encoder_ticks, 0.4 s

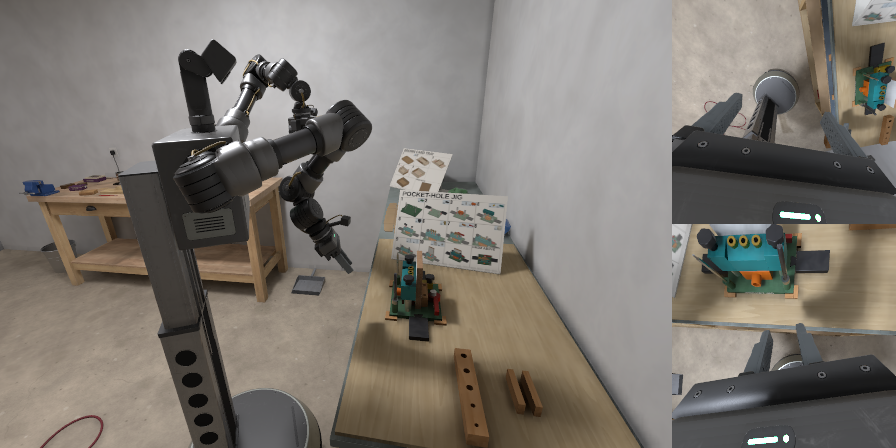R joints 107 -15 -137 140 -75 -36 76, 406 -136 195, 53 -10 -85, -19 -98 0, 34. L joints 149 41 -111 133 -74 44 -145, 359 261 488, 1 0 -100, 57 -82 0, 110. Torso joints 885. Base. Camera 189 -998 691, 20 91 -37, 97 -23 -5
3268,1873,490,3641,1200,1634,2909,34,3743,2511,781,3562,1211,2552,400,110,885,0,0,2048

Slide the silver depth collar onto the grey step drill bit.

done
